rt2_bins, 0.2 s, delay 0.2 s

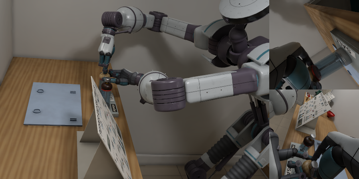R 638 -292 175, -1 -1 -100, 50 86 -1, 6, tips 15 38 152, 25 76 154, 9 54 80. L 638 -293 134, 99 -12 -1, 12 99 1, 27, tips 21 -26 153, 22 -90 154, 8 -56 79. Base. Camera 1065 1231 809, -33 -85 -42, -94 30 13

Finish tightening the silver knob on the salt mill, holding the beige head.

0 128 128 128 128 128 128 255 128 128 128 128 128 128 128 128 128 128 128 128 128 128 128 230 128 128 128 128 128 128 128 128 128 128 128 128
